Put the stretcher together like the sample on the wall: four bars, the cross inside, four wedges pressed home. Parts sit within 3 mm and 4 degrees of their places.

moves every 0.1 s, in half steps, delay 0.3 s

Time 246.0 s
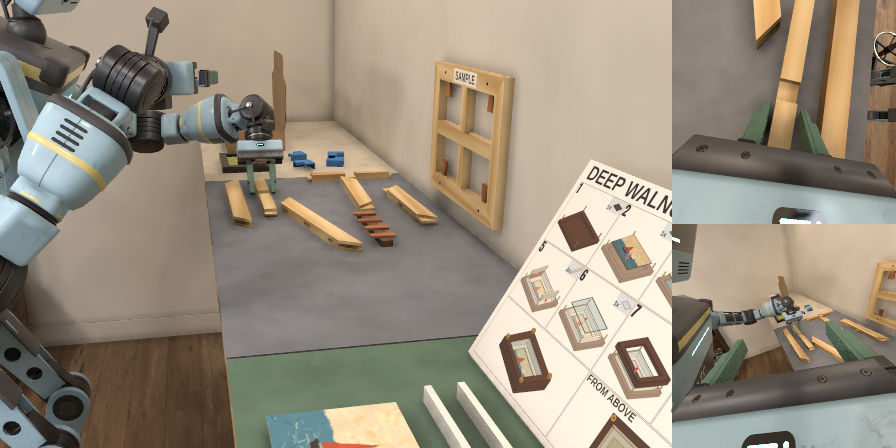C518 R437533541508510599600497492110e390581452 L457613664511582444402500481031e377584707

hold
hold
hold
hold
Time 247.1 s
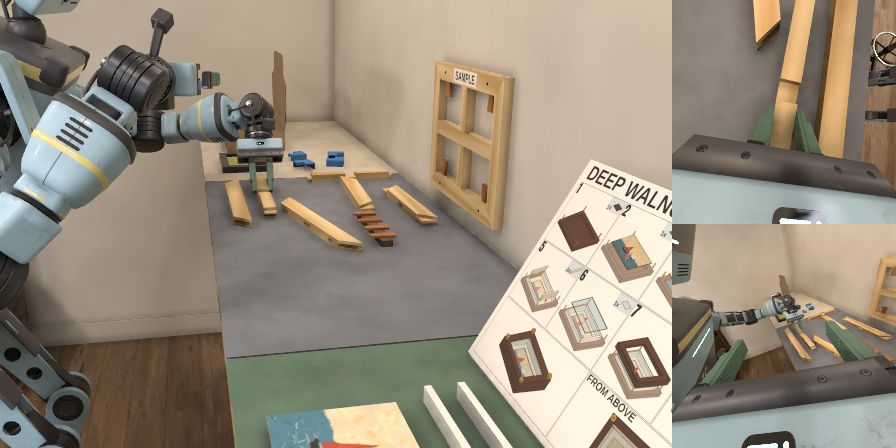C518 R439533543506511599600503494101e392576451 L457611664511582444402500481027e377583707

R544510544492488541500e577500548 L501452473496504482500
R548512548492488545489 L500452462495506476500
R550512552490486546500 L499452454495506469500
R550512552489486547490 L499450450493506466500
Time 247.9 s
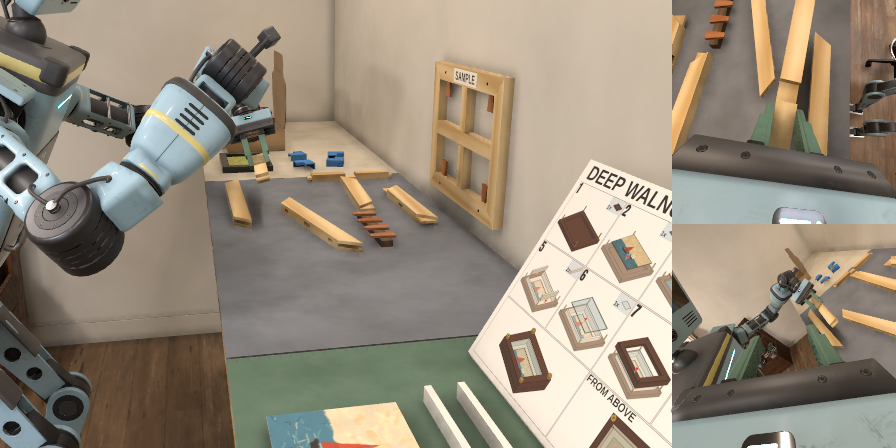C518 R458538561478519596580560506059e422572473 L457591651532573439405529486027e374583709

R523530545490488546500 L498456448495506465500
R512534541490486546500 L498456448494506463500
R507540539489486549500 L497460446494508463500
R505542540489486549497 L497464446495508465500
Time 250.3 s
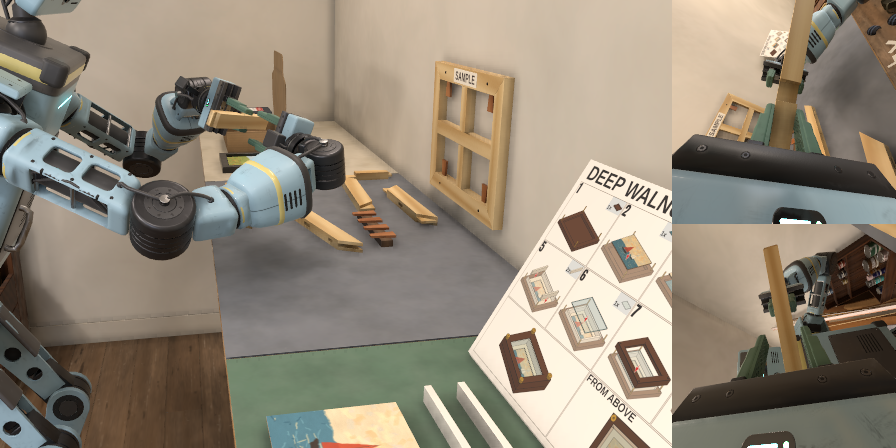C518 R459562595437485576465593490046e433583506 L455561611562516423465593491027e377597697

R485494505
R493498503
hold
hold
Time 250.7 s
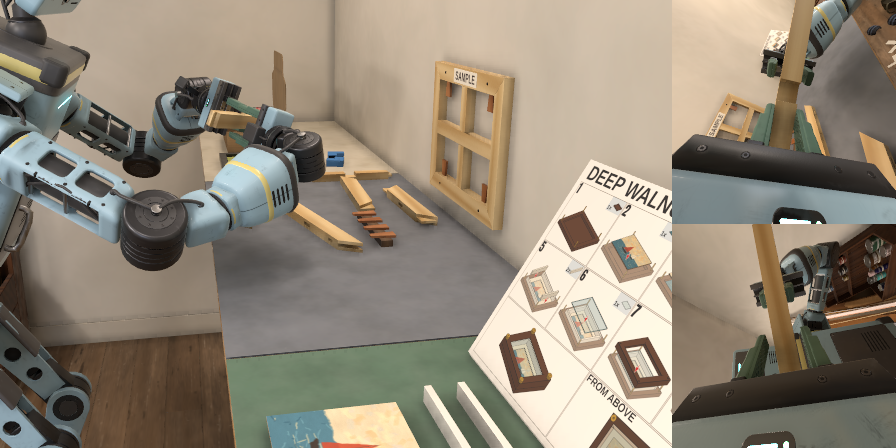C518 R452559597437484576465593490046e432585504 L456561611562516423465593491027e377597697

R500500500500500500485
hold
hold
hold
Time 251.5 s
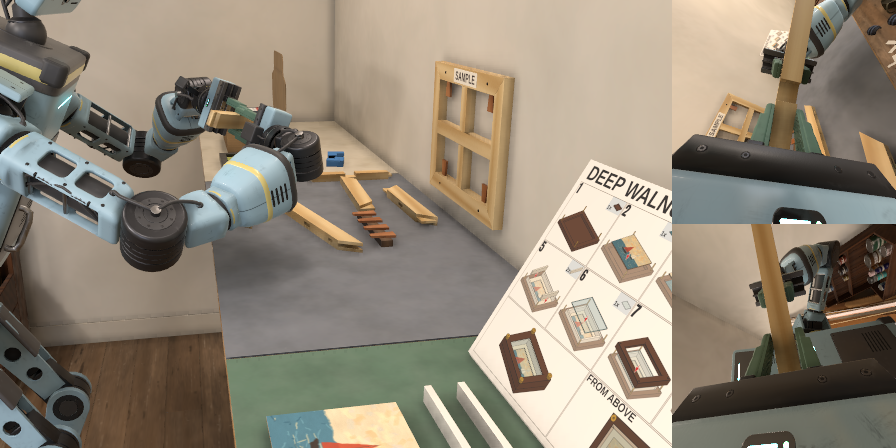C518 R452559597437484576465593490027e432585504 L456561611562516424465593491027e377597697

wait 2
L498500501500500500504
hold
L500500500500500500511
hold
L500500500
hold
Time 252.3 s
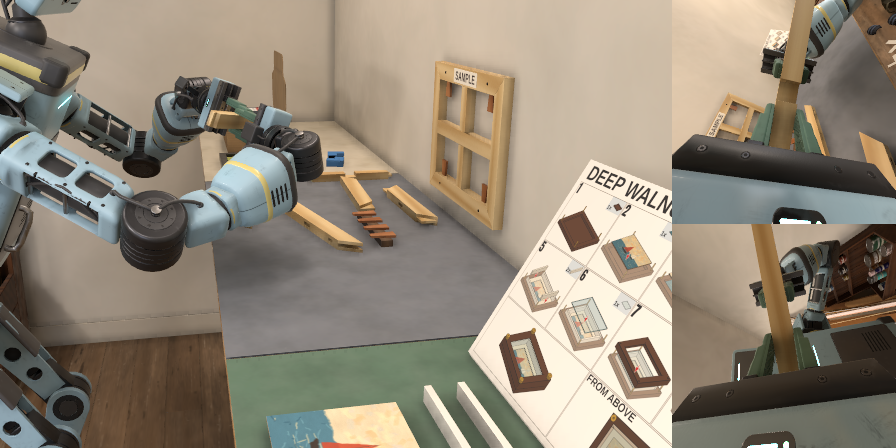C518 R452559597437484576465593490027e432585504 L455561611562516424465593491038e377597697

L495498502500500500511
R502500499 L485496505
R507504497499500498500 L471490509
R515508495498502496500 L458486515498498501500
R519512493493504490500 L459486525495494504500
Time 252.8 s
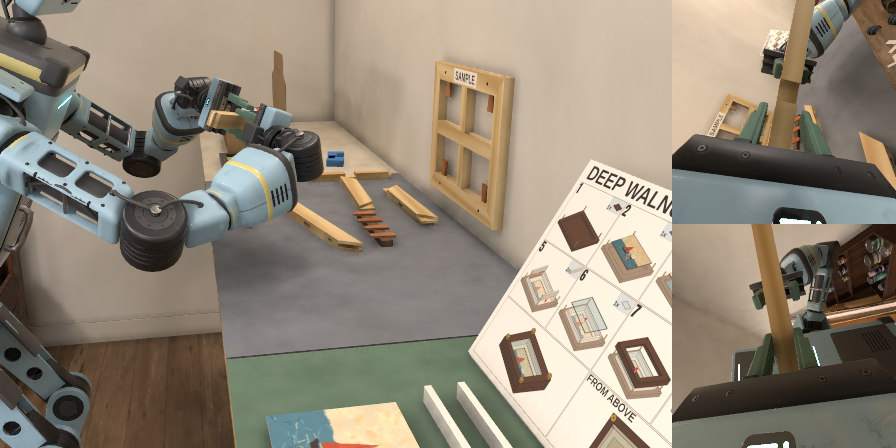C518 R452560597437485576465593490027e432585504 L455560611562516424465593491049e376597697

R520518491486506484500 L468492537493488510500
R517520490479510479500 L488498550489480514500
R513524490474512472500 L510508561484472518500
R508524488472512469500 L530514570480466524500
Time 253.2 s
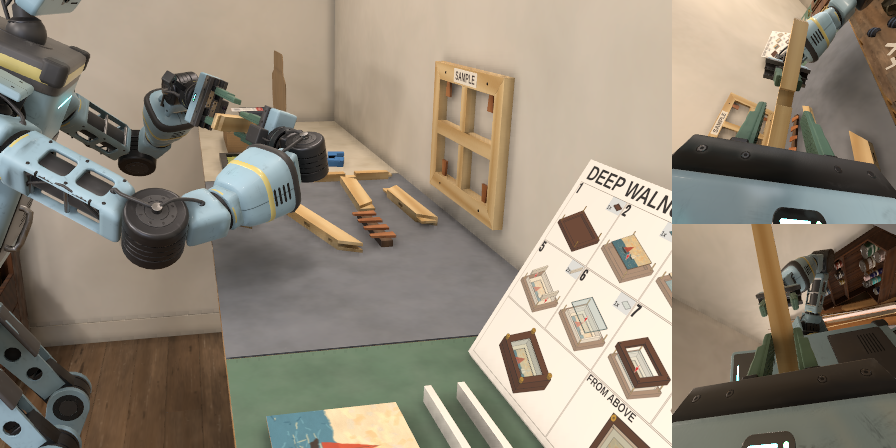C518 R455562595438491578470594487027e433582503 L447558616565516425463592488049e370597702

R508524488472514469500 L537518576479462525500
R508524488472514469500 L539522575477460526500
R508524488472514469500 L539522577478460528500
R509522487472514469500 L538522577479462527497
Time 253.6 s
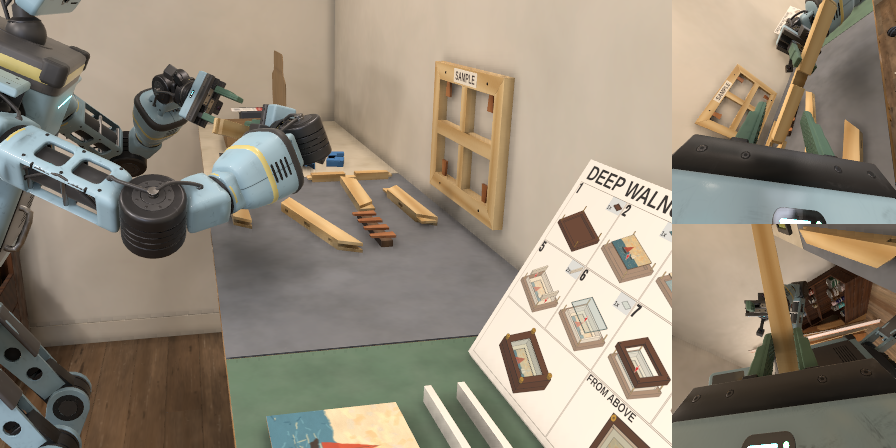C518 R458567593446519582488595470027e434575495 L449560630577518439454583467049e363600703

R509522487472512467500 L537522576479462525500
R509522487472512467500 L537526576477460526500
R510522484472514469500 L535528576478460528500
R512522483472514469500 L533532577479462527500
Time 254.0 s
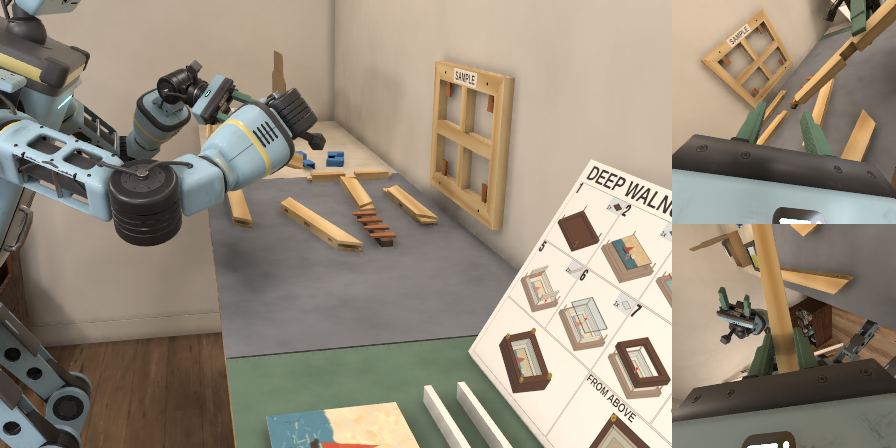C518 R460572590463548580506587451027e434567489 L457565647588526460453565441046e363603701

R512522483472512469500 L533536577479462527500
R512522483472512469500 L533540577479460527500
R510522482472514469500 L532544575479460525500
R511522482472514469500 L531546574479462525500
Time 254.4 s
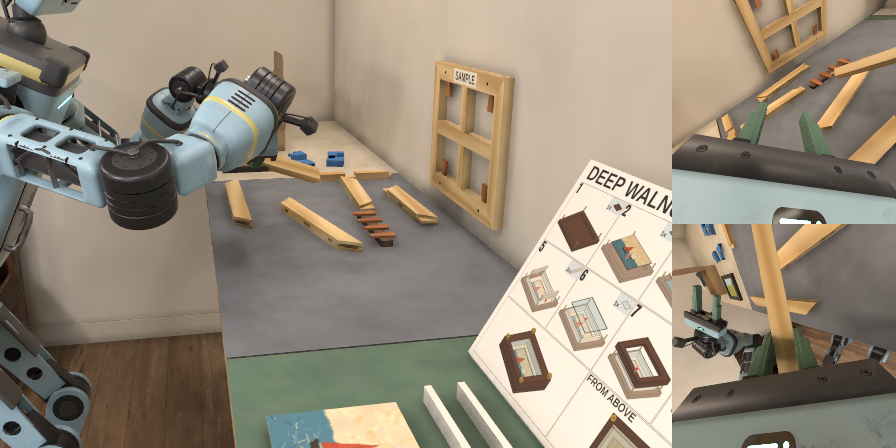C518 R462577587485571569520571432027e433560485 L465571664590540480463544418046e366603699

R511520482472514467500 L530544574478462528500
R511520482472514467500 L530546574478460528500
R511520482472512469500 L530546574479460527500
R513518481472512469500 L529546568480464524500
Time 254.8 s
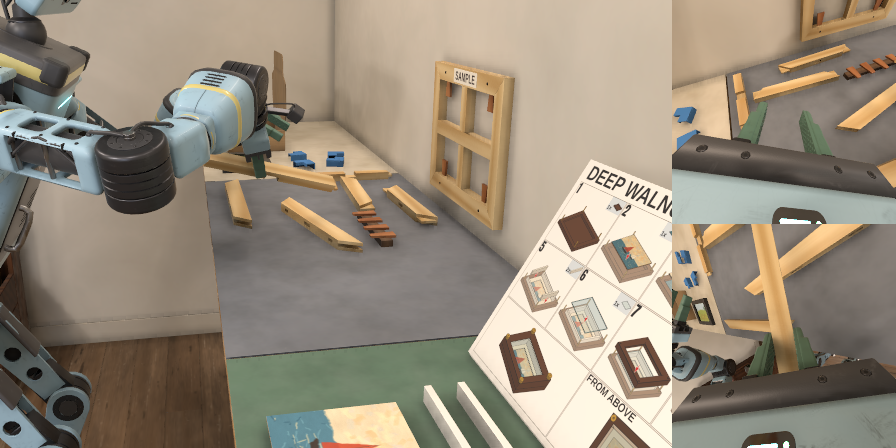C518 R465582583511584553527549417027e433555484 L472581680583555498482523404046e372602696

R513518481472514469500 L531546563482468524500e531474497
R510516482473514470500 L533548553487474519500e526470504
R510514482475512474500 L535548539491480513500e518470510
R507510486479508479500 L533546524494488507500e512478508
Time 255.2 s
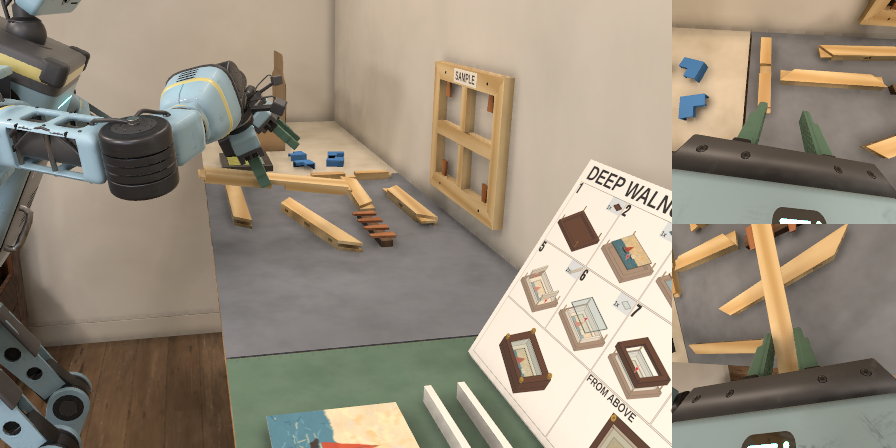C518 R468586578536587532527523407027e435552487 L478591696569571509508505400046e379597695

R505506491486506484500 L528538513
R502502495494502492500 L520526506
L513516500
R500500500500500500500 L506506499
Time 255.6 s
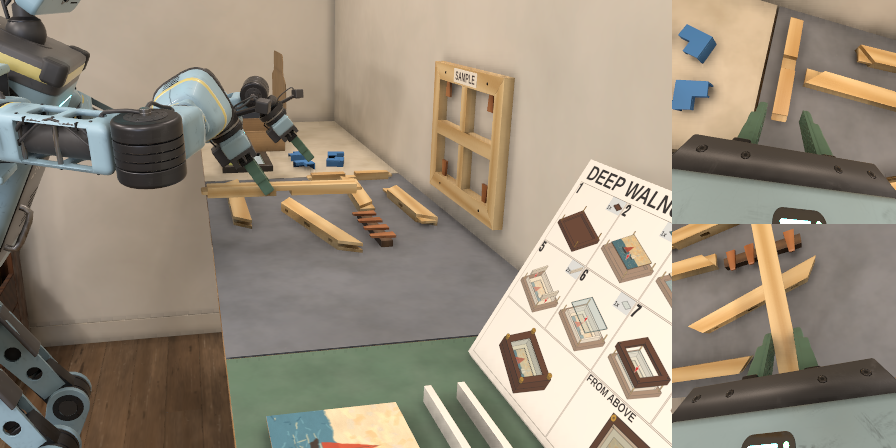C518 R469589575554583514522502402027e437550491 L486601704561578513520500402046e383592696

hold
hold
hold
hold
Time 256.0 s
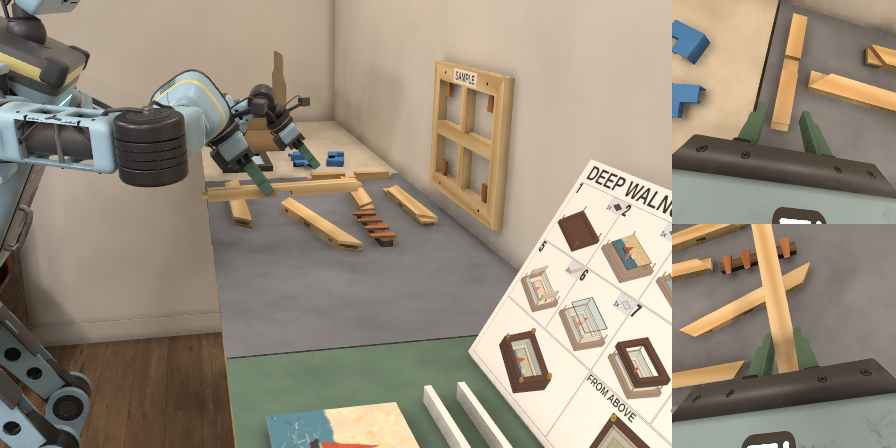C518 R470589575556582512521500402027e437550491 L488604704561578513520500402046e383592695

hold
L504506500
L509514500
L514522502
L520528504498502501500
L521528503
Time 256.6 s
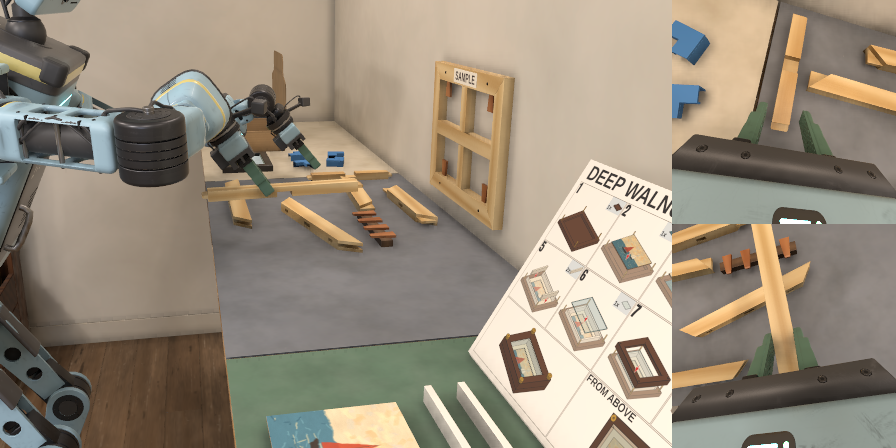C518 R470589575556582512521500402027e437550491 L489605704562578513520500402046e384593694

L521524503
L514518502
L507510501e501496502
L503504501e498496505
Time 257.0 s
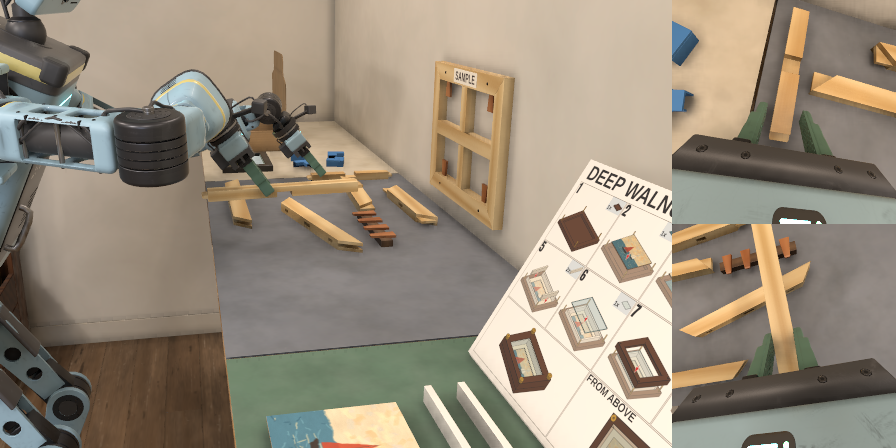C518 R470589575556582512521500402027e437550491 L493611705561578512519499402046e386592692

hold
hold
L500500500500500500485
hold
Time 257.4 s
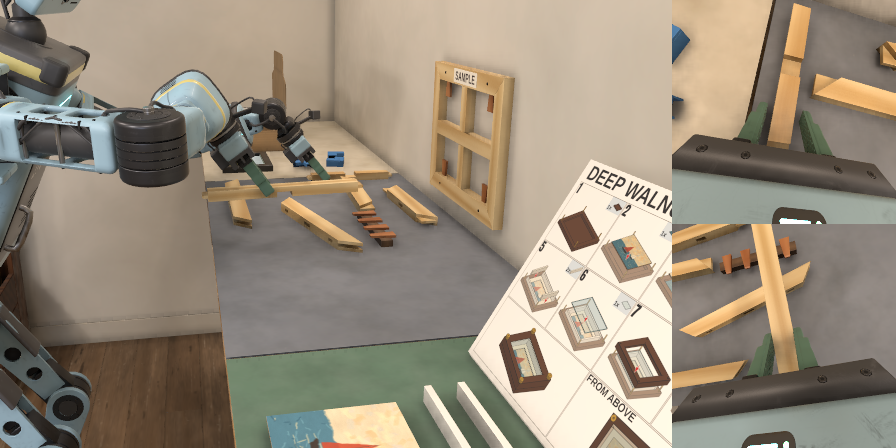C518 R470589575556582512521500402027e437550491 L494613705561578512519500402046e387591692

hold
hold
L500500500500500500484
hold
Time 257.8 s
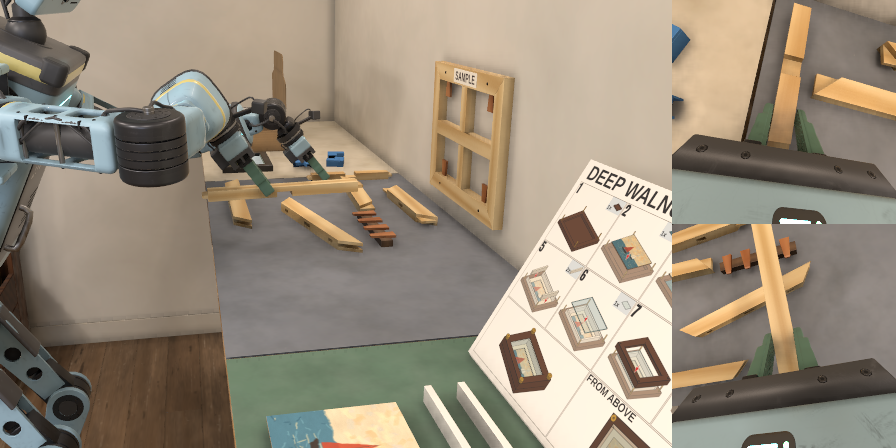C518 R470589575556582512521500402027e437550491 L494613705561578512519500402031e387591692

hold
hold
hold
hold
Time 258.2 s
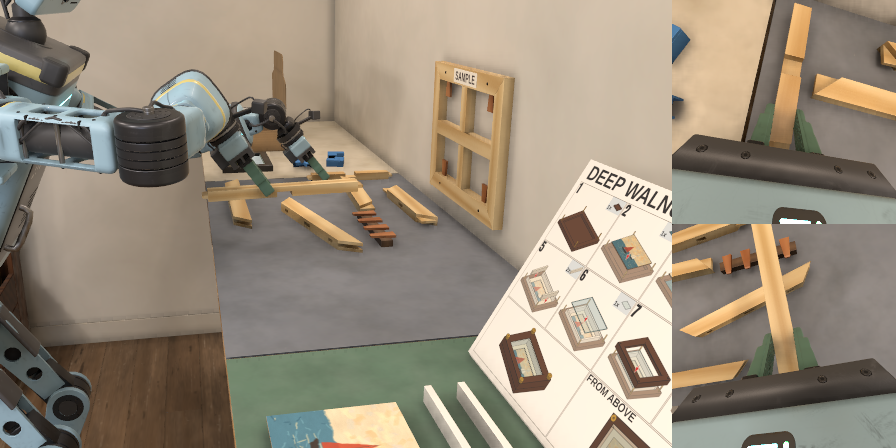C518 R470589575556582512521500402027e437550491 L494613705561578512519500402027e387591692

L500492500
L500482500
L497470497
L490460493500504500500
L477452484500510500500
L463450471500516500500
L444456460500524500500
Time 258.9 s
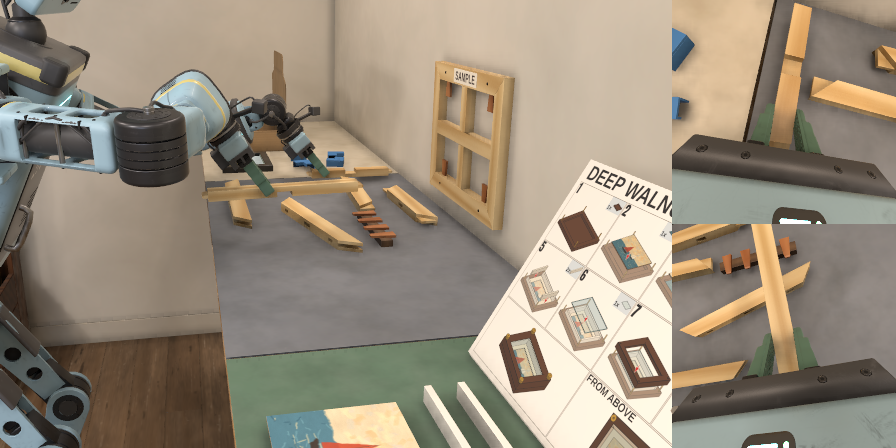C518 R470589575556582512521500402027e437550491 L494609705561578511519500402027e387590694

L430462448500532500500
L421464444500534500500
L418466441498536501500e456512524
L417474439499538503500e459512521
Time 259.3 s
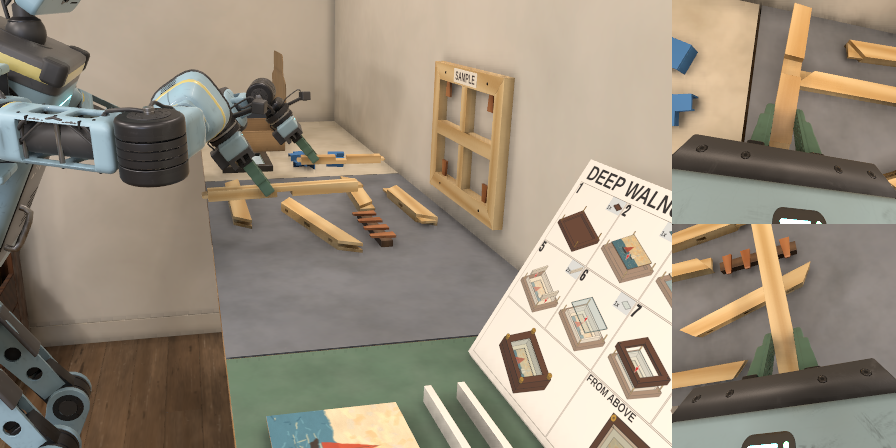C518 R470589575556582512521500402027e437550491 L482597696563578501501500400027e380591700

L414480438499538503500e459510521
L413486439499538503500
L414490438500536500500
L421494444500534500500
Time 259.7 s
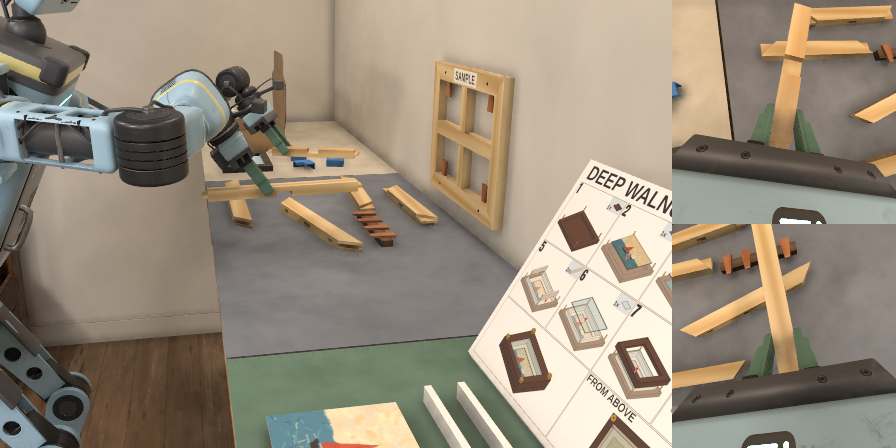C518 R470589575556582512521500402027e437550491 L467592685561578486477500403027e370593705

L432496452499530503500
L451498465499520503500
L470498478500512500500
L487498491
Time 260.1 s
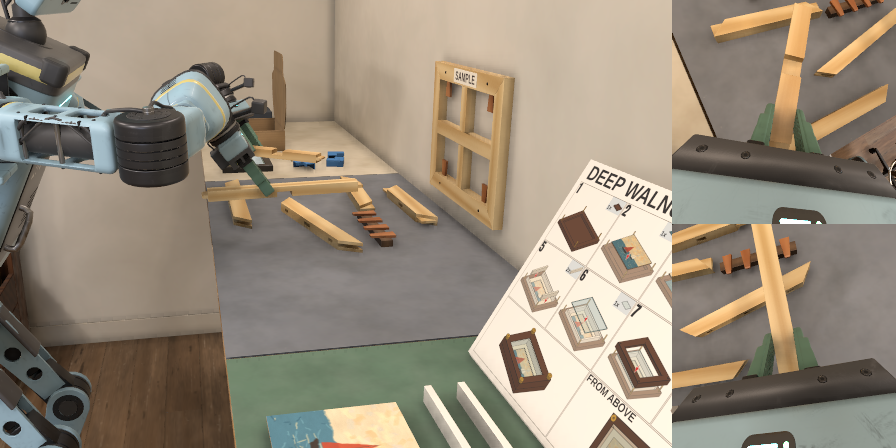C518 R470589575556582512521500402027e437550491 L449589672555579471453501412027e361595709

L497500497498502501500
L500500500
hold
hold
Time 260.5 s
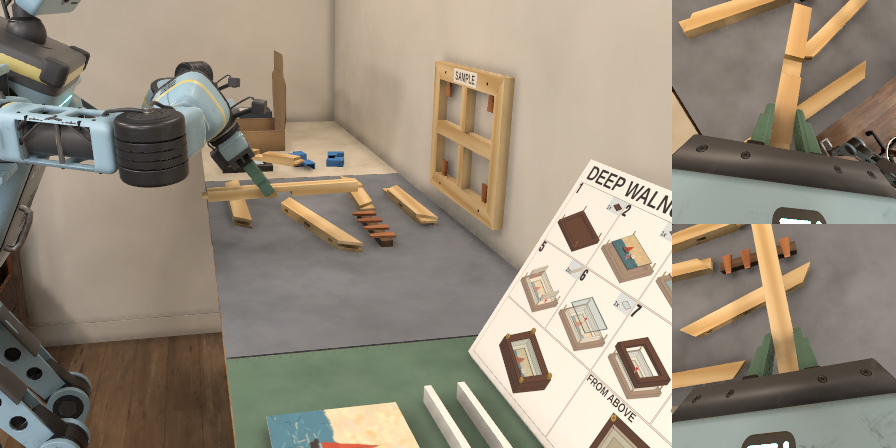C518 R470589575556582512521500402027e437550491 L443589668552579467446500416027e360595709

B501498500
B502493500
B504487500
B507482500
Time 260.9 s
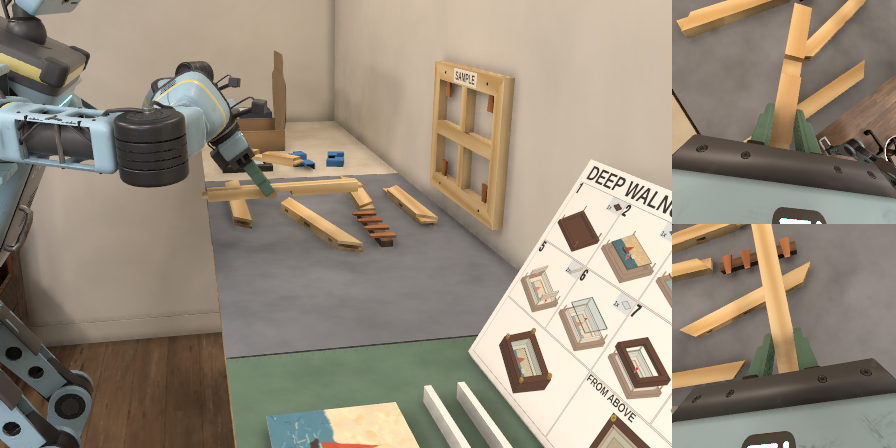C518 R470589575556582512521500402027e437550491 L443589668552579466446500416027e360595709

B509478500
B510474499
B511471499
B511468500
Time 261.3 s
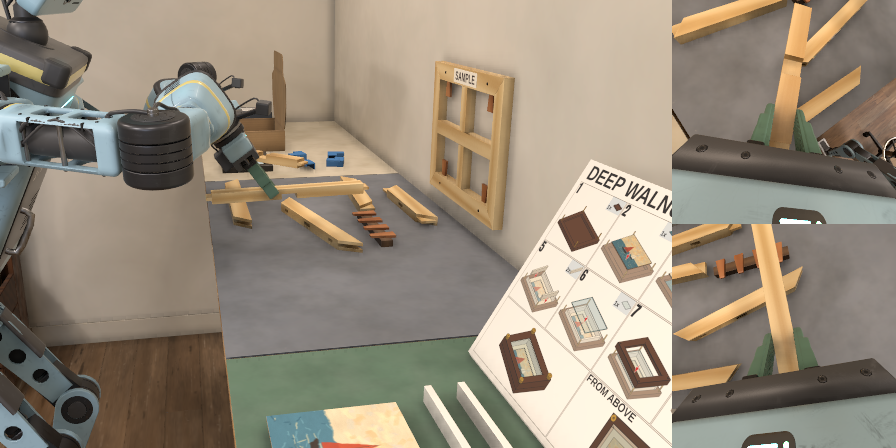C518 R474589568556582512521500402027e441550484 L448589661552579467446500416027e364595702

B512466500
B513465499
B514464499
B514464500
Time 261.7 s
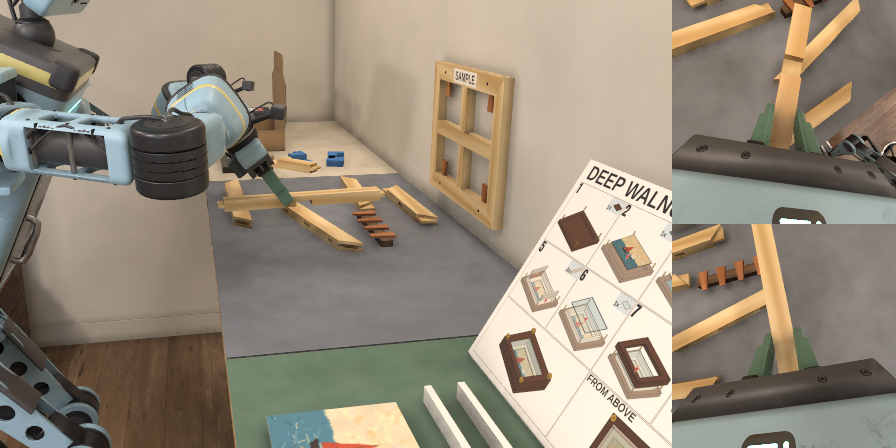C518 R482589555556582512521500402027e449550472 L455589648552579466446500416027e372595690

B513464500
B512466499
B512468499
B511471500
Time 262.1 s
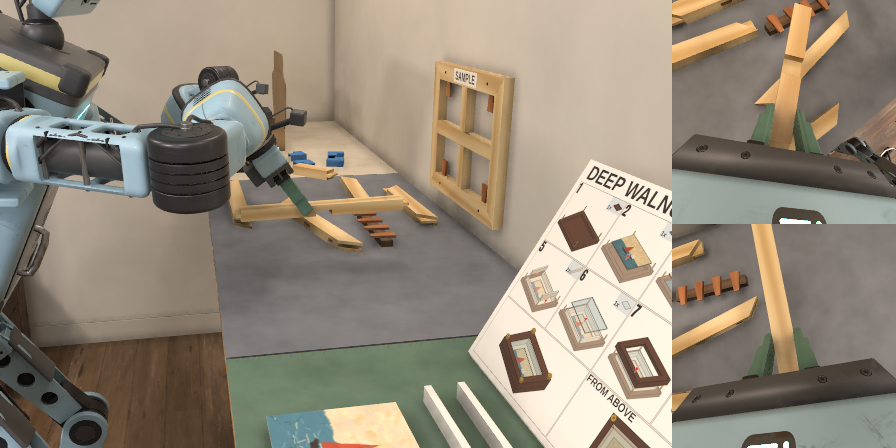C518 R491589541556582512521500402027e458550457 L465589634551579466446500416027e381595675

B510475500
B508479500
B506483500
R498498501 B504488500
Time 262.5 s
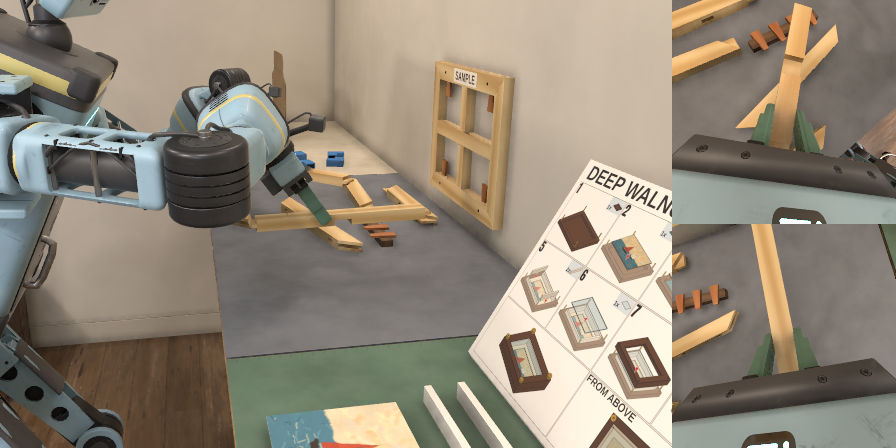C518 R499589528556582512521500402027e465550445 L473589622551579466446500416027e389595664

B503493499
hold
hold
hold
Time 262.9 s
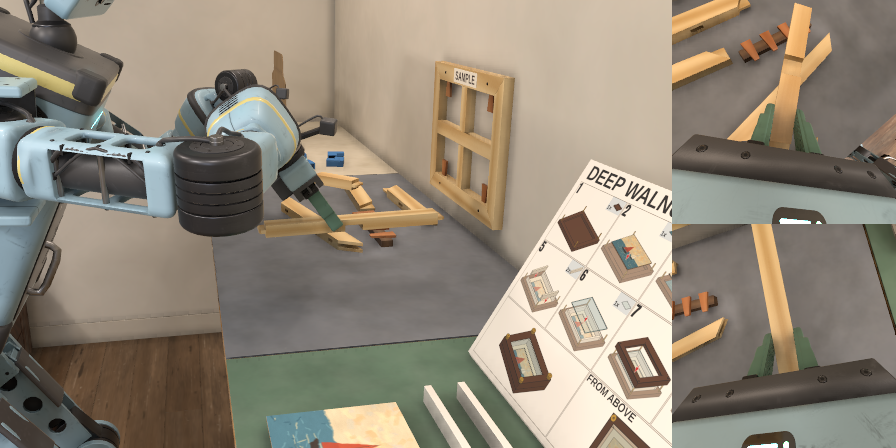C518 R502589523556582512521500402027e469550440 L476589616551579466446500416027e393595658

hold
hold
hold
hold
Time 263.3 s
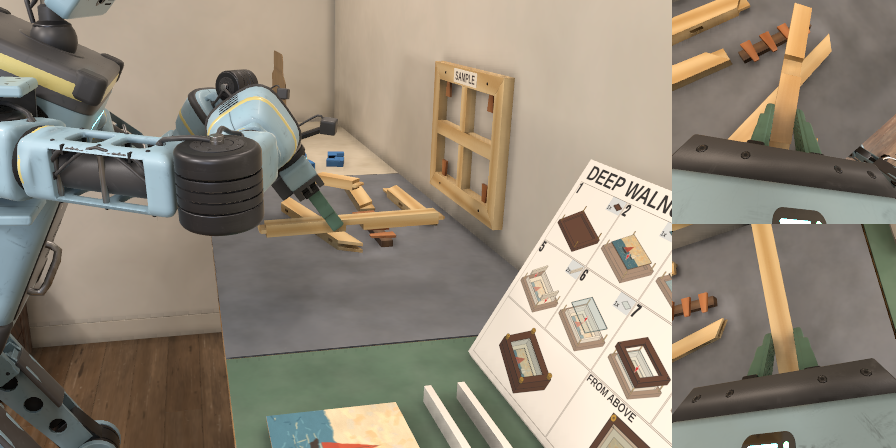C518 R502589523556582512521500402027e469550440 L476589617551579466446500416027e393595659

R500492500 L504494489500504500500
R500482500 L513488474500510500500
R502464499 L524480452500518500500
R502452499 L533472432499524498500
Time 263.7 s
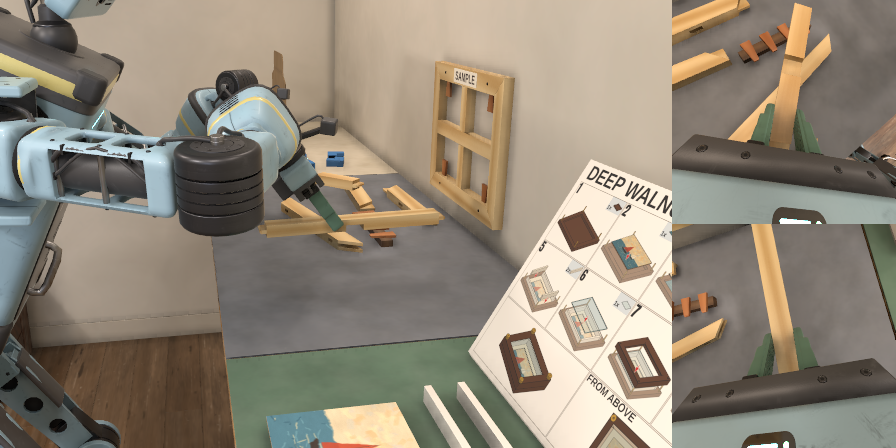C518 R502589523556582512521500402027e469550440 L476589616551579466445500417027e394595658

R502438499 L539466418499530498500
R502430499500502500500 L542462408499534498500
R503430501501504502500 L544460405499536498500e591472439
R504438500503508503500 L544464405500536500500e586470434
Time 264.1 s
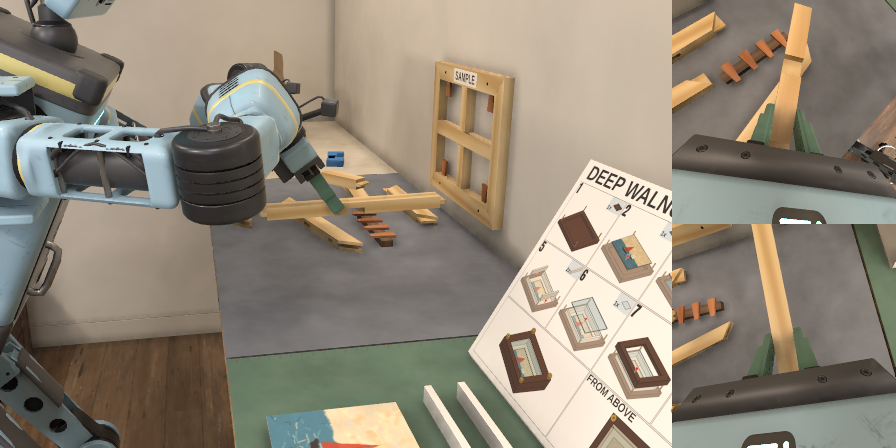C518 R502578523556582512521500402027e469545441 L483583602544579457431500428027e408592652

R509452500506514504500 L543476408500534500500e572472436
R511466499507518506500 L541494411499532498500
R513488499508520507500 L540518414497532499500
R513508500510520507500 L539542416497532499500
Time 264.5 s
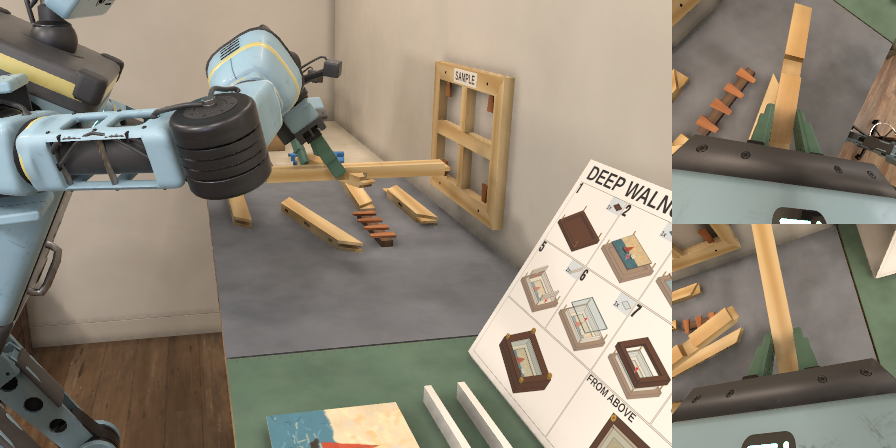C518 R503565523555583510514503401027e469539443 L493576582531579447414499449027e427585638

R509532500506516504500 L538556419499530498500
R506550499505510502500e500520496 L539560421499530498500
R504564500 L539562421499530498500
R504570498500502500500 L537564422499528498500
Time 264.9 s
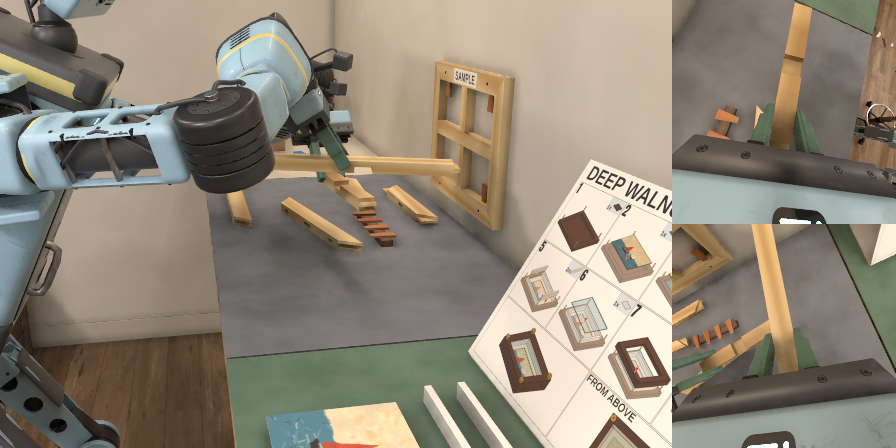C518 R506566523552585507500509400027e470540445 L502584563517578440404499472027e435583625

R502574499 L533564428500526500500
R501572502 L531562438500524500500
R501572502 L525560453499518498500
R500570500503500501500 L515556471499512498500
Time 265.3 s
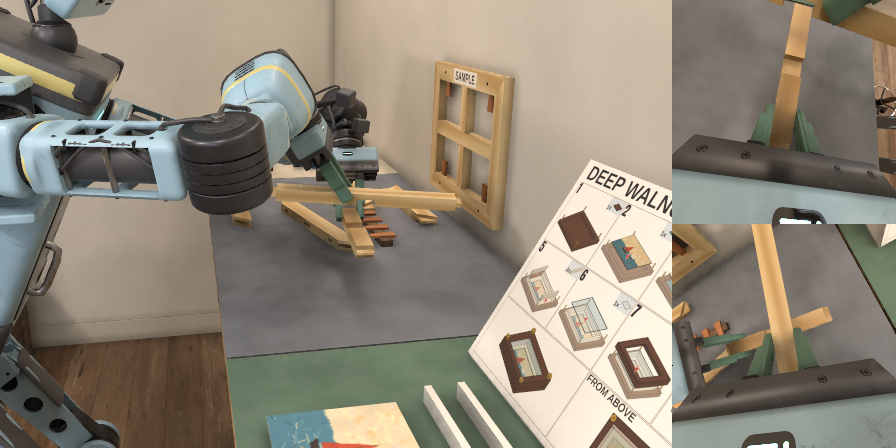C518 R507583523552585507497510401027e470547444 L511599544501578438400499496027e441580609

R500564500e496528495 L508546488
R500556500 L503534497
R498542501 L500522500
R498530501 L498512501
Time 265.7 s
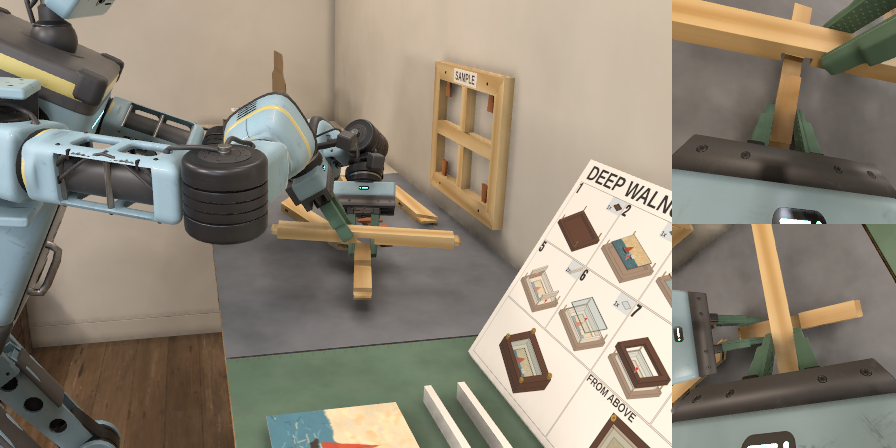C518 R507597523551585508497511401027e469555443 L513609538497578437400500504027e443578599

R500516500
R500508500 L501500502
hold
R500500500
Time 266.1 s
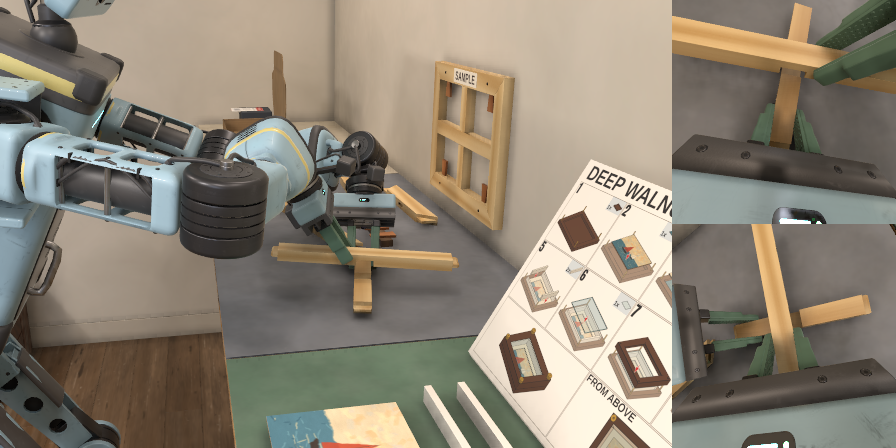C518 R507604523552585508497511401027e469558443 L513612538497578437400500504027e443579599

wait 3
R499502498
R500506496498502501500 L500502500
R499508494
R499508494497500499500 L500502500497500499500
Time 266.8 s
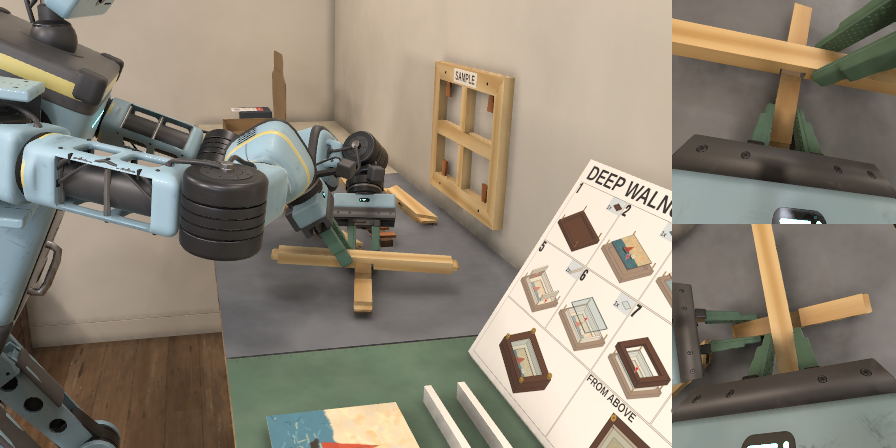C518 R507604523552585508497511401027e469559442 L514612538497578437400500504027e443579599

R498508492497500499500 L500502500
R499508494498502501500 L500502500
R501508497
R500508500
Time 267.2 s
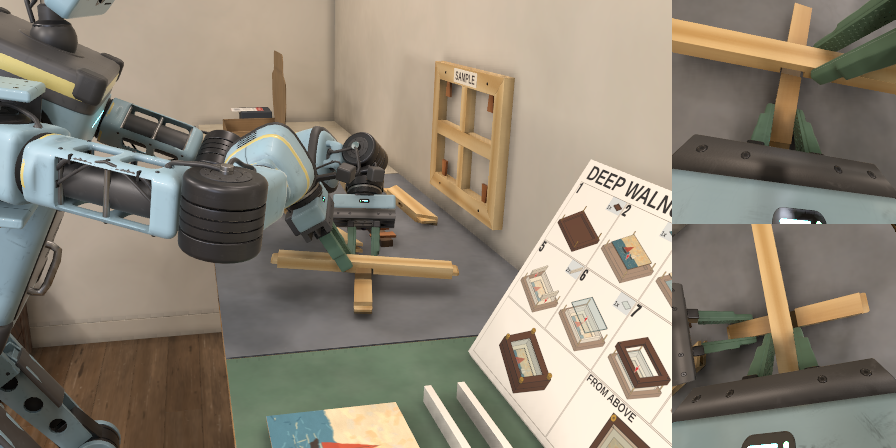C518 R506606522551586506496509400027e469559442 L514613538498577437400500504027e443579599

R498508501
R498508501
R498504501
R496500500
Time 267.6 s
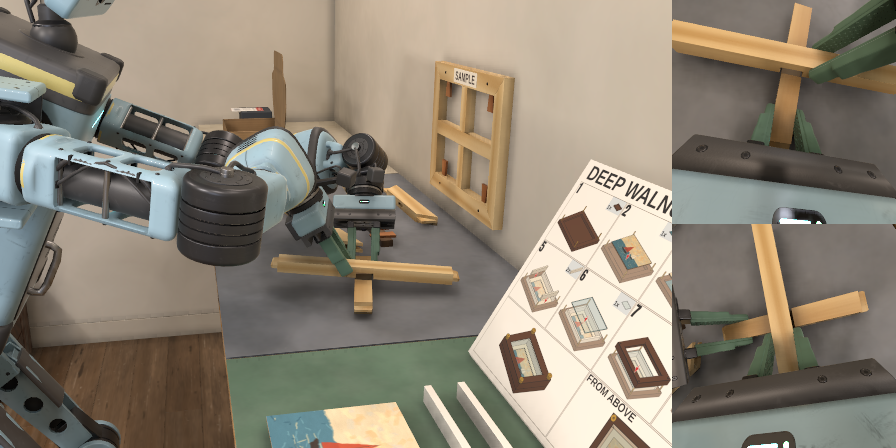C518 R506608521551586505495508400027e468560442 L514613538498577437400500504027e443579599

R491500500
R494502501499500498500
R496506500498498496500
R498510501500498496500
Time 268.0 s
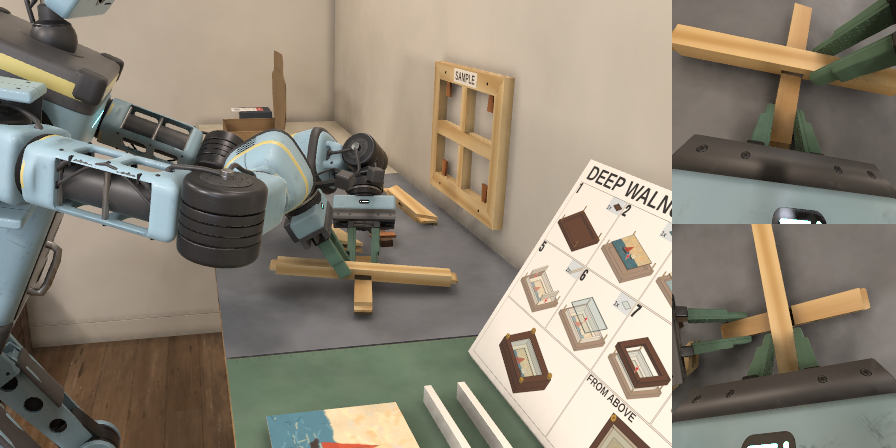C518 R506609521551586505495509400027e468561442 L513613538497577437400500504027e443579599

R498512501500500496500
R500510500500500496500
R500506500
R501502497500500500500
